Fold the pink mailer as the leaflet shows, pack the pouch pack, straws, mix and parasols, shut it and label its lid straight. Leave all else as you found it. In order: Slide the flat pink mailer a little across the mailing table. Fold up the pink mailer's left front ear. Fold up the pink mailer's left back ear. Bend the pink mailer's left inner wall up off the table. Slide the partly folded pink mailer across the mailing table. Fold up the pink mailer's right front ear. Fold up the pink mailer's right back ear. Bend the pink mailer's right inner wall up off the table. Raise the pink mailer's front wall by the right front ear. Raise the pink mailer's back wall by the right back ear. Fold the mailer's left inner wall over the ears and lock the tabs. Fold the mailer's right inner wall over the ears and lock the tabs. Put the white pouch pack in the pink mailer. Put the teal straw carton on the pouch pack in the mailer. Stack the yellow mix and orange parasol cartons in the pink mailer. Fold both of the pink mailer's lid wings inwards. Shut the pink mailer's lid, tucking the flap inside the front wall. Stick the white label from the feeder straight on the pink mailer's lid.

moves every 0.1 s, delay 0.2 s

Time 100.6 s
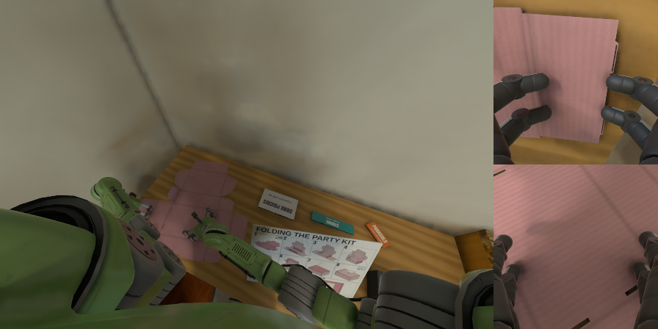C553 R443704311450576541563500577126t518426647i518574647m482574646r482427647e537633246 L367707324499600500401499516053t518536633i518467632m482467632r482535633e426627276

L512494498502500516500t500491497r500493498
L513495497503500516500r500493498
L513496497503500516500t500491497r500493498
L514497497502500515500t500490496
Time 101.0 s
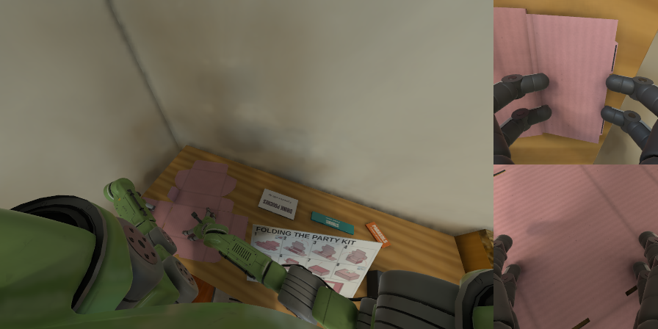C553 R443704311450576541563500577126t518426647i518574647m482574646r482427647e537633247 L369702324475597504404475516052t518535633i518467632m482467632r482535632e439632268

L514497497501500511500r500492497
Rr500509504 L514497497501500506500t500490496r500492498
L514498497500500502500t500490497
L508495498499500497500
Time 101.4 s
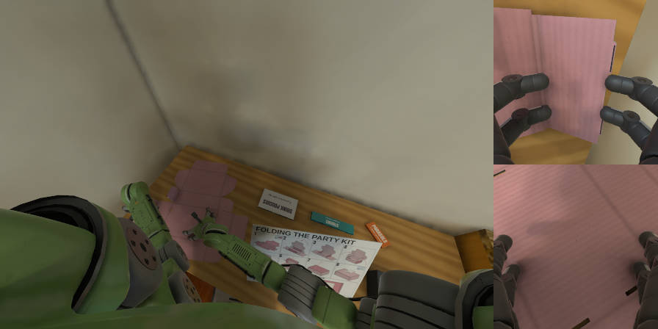C553 R443704311450576541563499577126t518426647i518574647m482574647r482427647e536633247 L372698324458591507411458515050t518534631i518467632m482467632r482533631e447635260

Rr500509503 L496490501498500490500
L484493503497500485500
L475503506497500483500t500502501r500503501
L475516505496500481500t500507502r500505501
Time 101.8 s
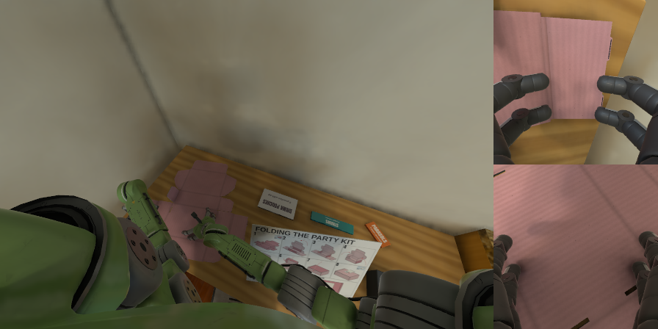C553 R442704311450576542563499577126t518426647i518574647m482573647r482426647e536633247 L371695323469595505406468516042t518525629i518467632m482467632r482527630e442632264

L479522504496500480500t500507502
L486523503497500481500r500503501
Rr500509503 L492521502497499482500t500502501r500502501
Rm500490504 L499516500497499484500
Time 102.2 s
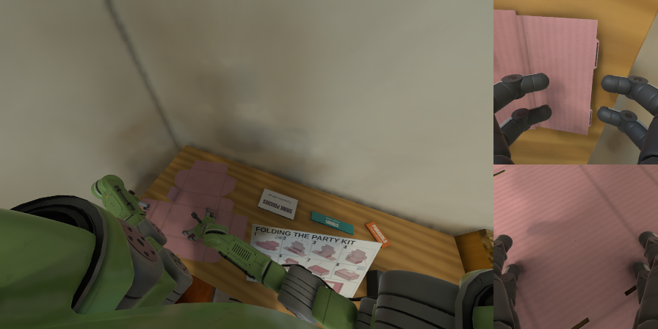C553 R443704311450576541563499577126t518426647i518574647m482573647r482426647e536633246 L363704325498600500401498517049t518532631i518467632m482467632r482532631e423626277

L504510499498500488500
Rr500509502 L508505499499500493500
Rm500490503 L508501499500500497500
L508497499
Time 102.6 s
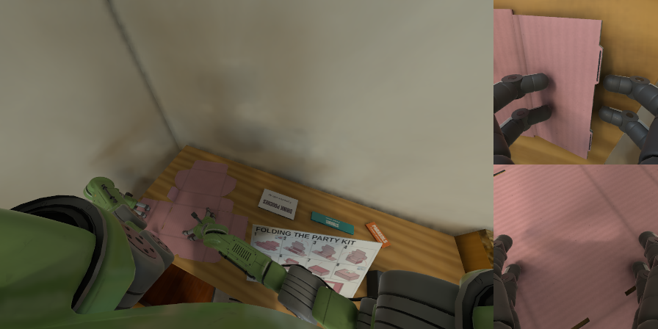C553 R443704311450576541563499577126t518426647i518574647m482574647r482427647e537632246 L365709324517599497403517516049t518533632i518467632m482467632r482533632e413621283

L507491499
L508485500
Rm500491503 L511482499
L515481498499500499500
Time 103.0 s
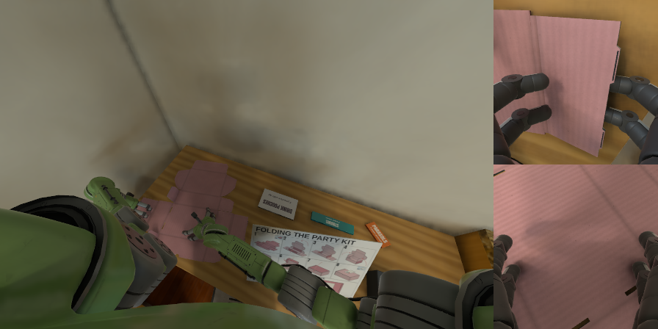C553 R443704311450576542563499577126t518426647i518574647m482574647r482426646e536633246 L368705324517599497403517516049t518533632i518467632m482467632r482533632e416621281

Rr500508504 L520480497499500497500
L521479496499500496500
L521478496499500495500
L521478497499500495500
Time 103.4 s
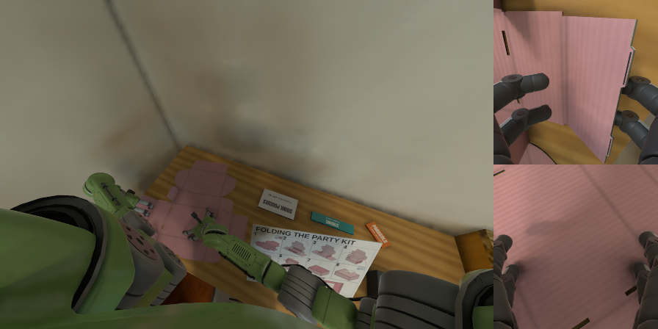C553 R443704311450576541563499577126t518426647i518574647m482574647r482426647e536633246 L376697323520598497403520516050t518533632i518467632m482467632r482533632e422620277

L521478497499500496500
L521479497499500496500
L521482497499500496500
L521485497499500496500r500499499
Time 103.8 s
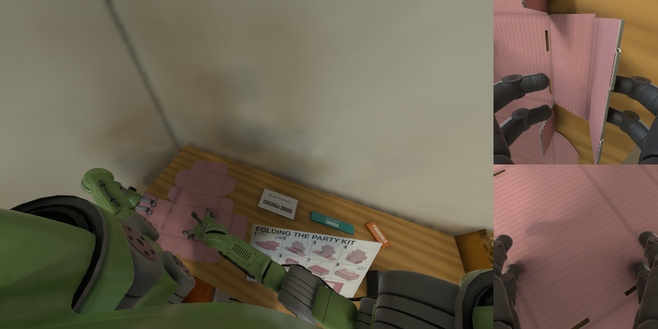C553 R443704311450576541563499577126t518426647i518574647m482573647r482426647e536633247 L384687321525597496404525515050t518534632i518467632m482467632r482534632e427617275

L521485497499500496500
Rm500492503 L504491500500500498500
Rr500508502 L475500506500500503500t500499499
L454507510501500506500r500499500
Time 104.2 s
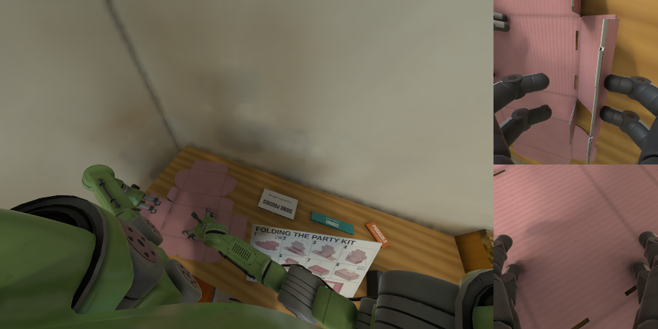C553 R443704311450576542563499577126t518426647i518574647m482573647r482426647e536633247 L391681320528596496405529515050t518533632i518467632m482467632r482533632e430614273

L448510511501500507500
L456501509501500508500t500499500
Rr500507503 L472485506502500509500
L490479501500494506500t500500501
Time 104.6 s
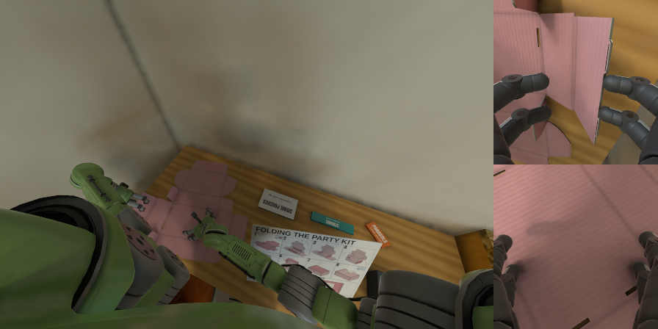C554 R443704311450576541563499577126t518426647i518574647m482574647r482427646e537632246 L372683324520598496403521515049t518532631i518467632m482467632r482532632e420614279

Rm500492502 L506485497496483501500r500501500
L515494495493475497500
L516496495492473496500
L517496495492473495500
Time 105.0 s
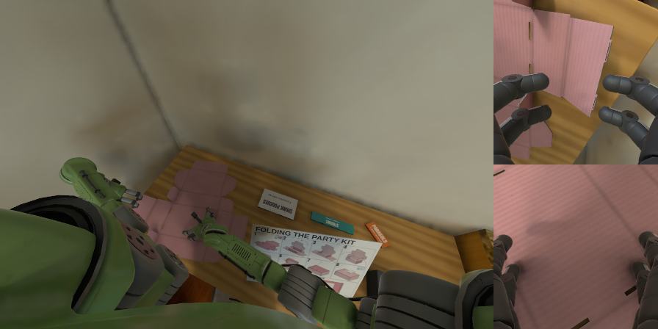C553 R443704311450576542563499577126t518426647i518574647m482573647r482426647e536633247 L371677323518598496402518493049t518532632i518467632m482467632r482533632e420610278

L518496495492473494500
L520498495492473494500
Rm500493503 L520499495492473494500
L521500496491473493500
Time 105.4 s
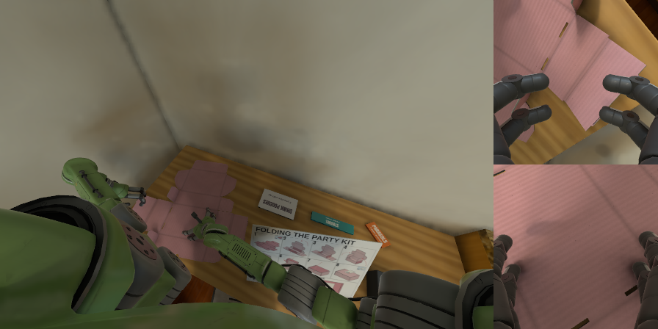C553 R443704311450576541563499577126t518426647i518574647m482574646r482426647e536633246 L380675321528596494415522452049t518533632i518467632m482467632r482533632e422606277

Rr500507502 L522501497491473492500
L523502498491474491500
L525504498490474490500
R503503499 L526505498490475490500
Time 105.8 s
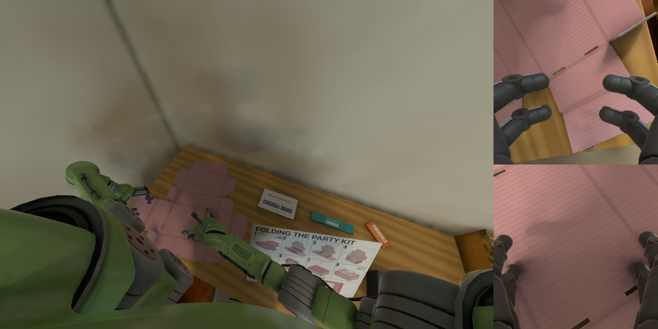C553 R443704311450576541563499577126t518426647i518574647m482574646r482426647e536633247 L390676319541591495443521420049t518532632i518467632m482467632r482533632e423602276

R503489499 L525505498490475491500
R504473500499498500500m500493503 L526504498491474491500
R505459501500495501500m500501500r500500501 L527503496491474491500
R508454501500491501500m500505498r500495499 L527503495490474490500
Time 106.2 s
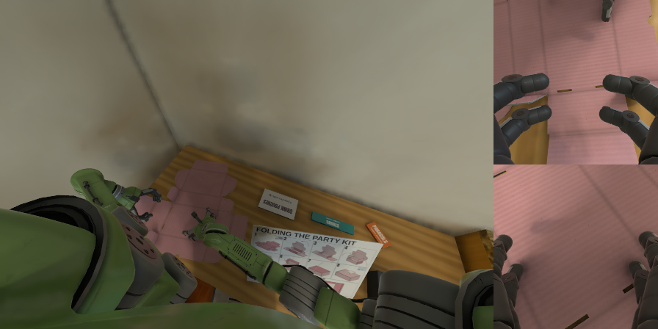C554 R444699310450577540562500578126t518426647i518574647m482568649r482432648e539631244 L402678318554584501480514403049t518532632i518467632m482467632r482533632e427604272

R510451502500488500500m500506498r500494498 L527504496490475490500
R508460502500489500500 L521504497493481493500
R504480501500494500500 L510502498497490496500
hold
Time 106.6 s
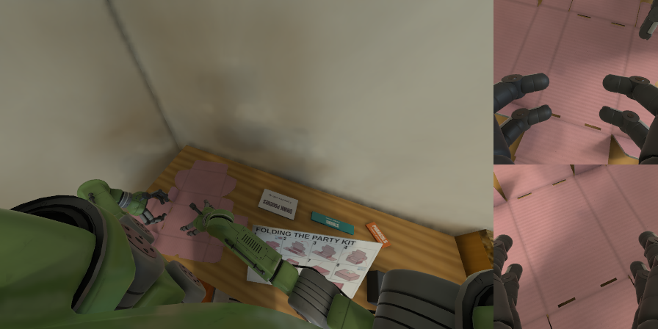C554 R447680312444576532550500586126t518426647i518574647m482573647r482427647e542627244 L412679318562577511516500401049t518532632i518467632m482467632r482533632e431605268

hold
hold
R501499499
hold
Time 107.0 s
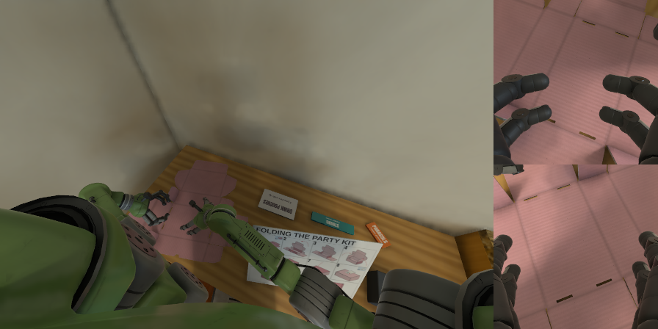C554 R447679311444577531549500587126t518426647i518574647m482574647r482426647e543626244 L412679318563576512519500402049t518532632i518467632m482467632r482533632e432605267

L502499497
hold
hold
hold
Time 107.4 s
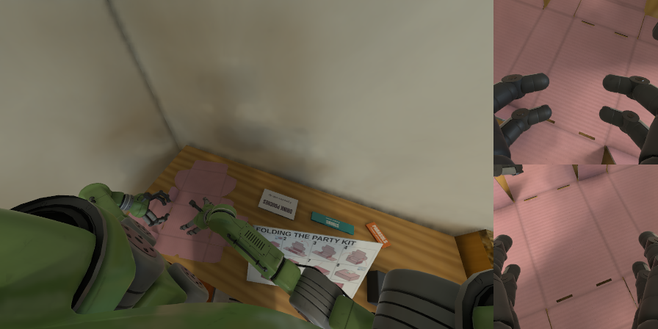C554 R447679312444577531549500587126t518426647i518574647m482574647r482426647e543626244 L412679317563576512519500402049t518532632i518467632m482467632r482533632e432605267

R503500501 L503499501 B500500501
R507500503500501500500 L507499505500501500500 B498502505
R512499506500503500500 L512499509500503500500 B496503511
R514499507500503500500 L515499511500503500500 B495504515
R515499508500503500500 L517499512500503500500 B494505517
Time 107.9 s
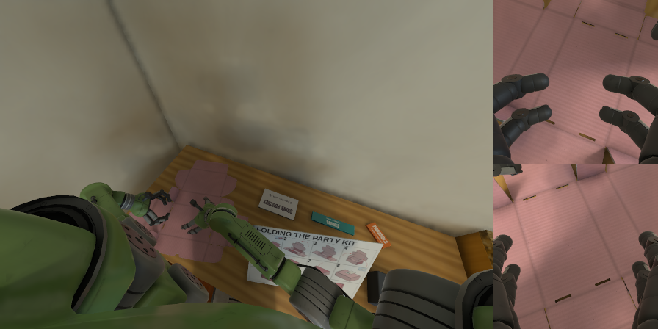C554 R449679313444577532550500587126t518426647i518574647m482574647r482426647e543626243 L414679319563577511518500402049t518532632i518467632m482467632r482533632e432605267

R516500508500503500500 L517499512501503500500 B494505516
R513500507501503500500 L514499510501503500500 B495504514
R509500504501502500500 L510499506 B497503509
R506500502500501500500 L506499504
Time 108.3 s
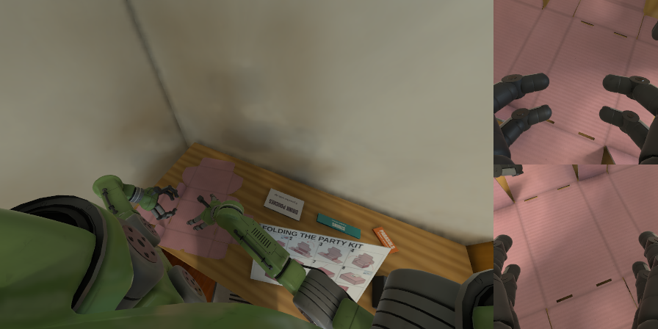C554 R456679317446577534554501584126t518426647i518574647m482574647r482426647e546627242 L421679325564576508513500401049t518532632i518467632m482467632r482533632e434605270

R504500501 L504500502 B500500501
R504499502500501500500 L504500502500501500500 B500500502
R505499502 L505499502 B499501504
R506500502500501500500 L505499503500501500500 B498502505
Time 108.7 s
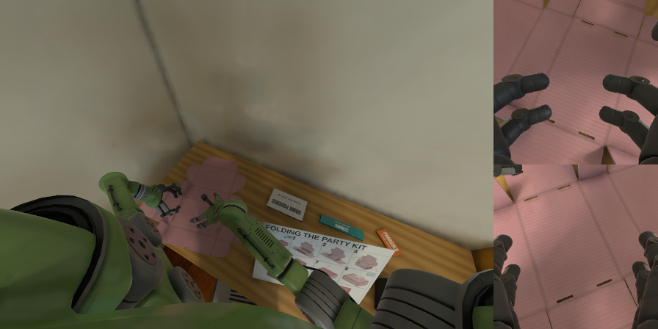C554 R457679318446577535555500583126t518426647i518574647m482574647r482426647e546627242 L423679326564577507512500401049t518532632i518467632m482467632r482533632e435605271

R507500502500501500500 L507499504500501500500 B497502507
R508499502500502500500 L509499505500502500500 B497502508
R510499504 L511499506 B497503510
R513499506501502500500 L513500508500502500500 B496503511
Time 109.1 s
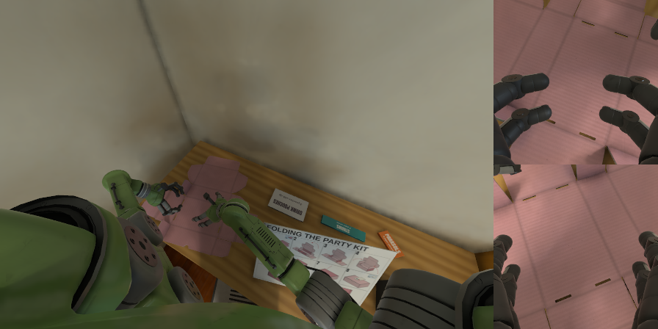C554 R460679319447577536557500583126t518426647i518574647m482574647r482426647e547626241 L426679328564577506510500400049t518532632i518467632m482467632r482533632e435605271

R513499506500503500500 L515500510500503500500 B495503512
R514500506500503500500 L515499510501503500500 B495504513
R515499506500503500500 L516498509501502500500 B496505514
R516499506500503500500 L517499509500503500500 B495504515
